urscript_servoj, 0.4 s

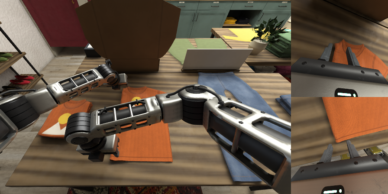R joints 65 -15 -99 87 67 -92 104, 253 134 868, 0 -10 -99, 0 -99 10, 45. L joints 58 27 -73 72 41 -53 53, 629 136 870, 57 -12 -81, 0 -99 14, 45. Torso joints 469. Base. Head 0 49. Camera 118 0 1339, 66 0 -75, 0 -100 0
servoj([1.1367, -0.2550, -1.7303, 1.5204, 1.1747, -1.6095, 1.8226]) # right
rq_move(150) # right
servoj([1.0182, 0.4659, -1.2684, 1.2482, 0.7184, -0.9285, 0.9239]) # left
rq_move(151) # left
set_torso([0.469])
set_base([0.000, 0.000, 0.0000])
set_head([-0.0010, 0.8483])

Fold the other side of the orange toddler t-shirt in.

servoj([1.1387, -0.1843, -1.7306, 1.6126, 1.1642, -1.6091, 1.8424]) # right
rq_move(149) # right
servoj([1.0255, 0.4095, -1.2773, 1.2267, 0.6784, -0.9625, 0.9551]) # left
set_head([0.0011, 0.8482])
